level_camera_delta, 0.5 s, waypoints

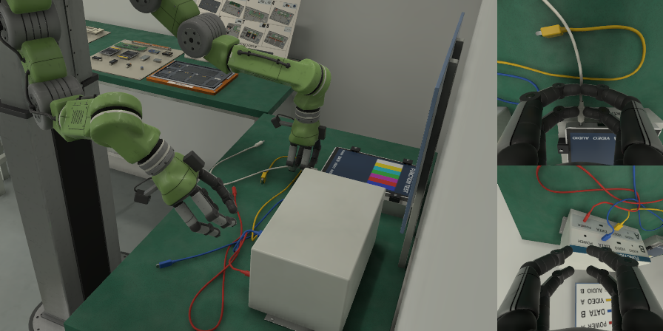R -27 577 730, 67 74 -2, 3 0 100, 19, tips 18 -18 146, 18 17 146, -18 18 147, -18 -18 146. L 163 731 1136, 1 100 -1, 41 0 91, 0, tips 18 6 132, 18 -6 131, -18 -8 130, -18 12 130. Base. Camera 769, 2 54 84, 100 -3 0

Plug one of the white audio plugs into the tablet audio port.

R500501500500500500501t500500500i500500500m500500500r500500500 L508498496500500500500t500479481i500531472m500528475r500470476 B500500500
